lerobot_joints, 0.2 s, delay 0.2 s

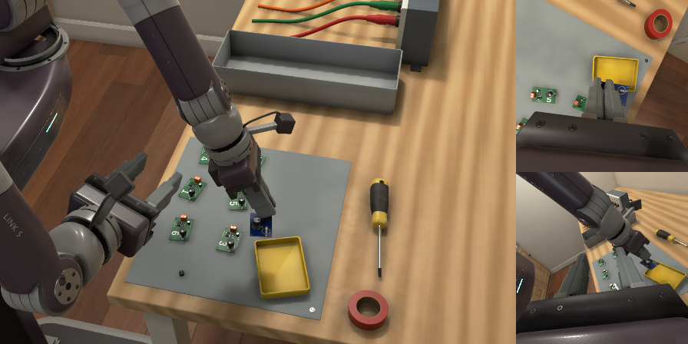R joints 7 -8 82 92 -90 -77 -151, 339 -3 283, 18 96 -22, 94 -23 -25, 44. L joints -13 4 84 67 123 -6 83, 455 118 111, 38 0 -93, 23 -97 9, 6. Torso joints 798. Camera 621 -531 890, -18 67 -72, 97 24 -2
{"right_j1.pos": 6.8, "right_j2.pos": -7.7, "right_j3.pos": 81.5, "right_j4.pos": 92.1, "right_j5.pos": -89.5, "right_j6.pos": -76.6, "right_j7.pos": -150.7, "right_grip.pos": 46, "left_j1.pos": -12.9, "left_j2.pos": 4.3, "left_j3.pos": 83.8, "left_j4.pos": 66.7, "left_j5.pos": 123.3, "left_j6.pos": -6.1, "left_j7.pos": 83.0, "left_grip.pos": 7, "t1.pos": 798.4}

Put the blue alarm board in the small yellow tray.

{"right_j1.pos": 11.9, "right_j2.pos": -7.1, "right_j3.pos": 78.7, "right_j4.pos": 93.5, "right_j5.pos": -94.8, "right_j6.pos": -78.0, "right_j7.pos": -149.8, "right_grip.pos": 46, "left_j1.pos": -20.1, "left_j2.pos": 16.0, "left_j3.pos": 95.3, "left_j4.pos": 39.9, "left_j5.pos": 111.1, "left_j6.pos": -16.0, "left_j7.pos": 104.9, "left_grip.pos": 0, "t1.pos": 794.4}
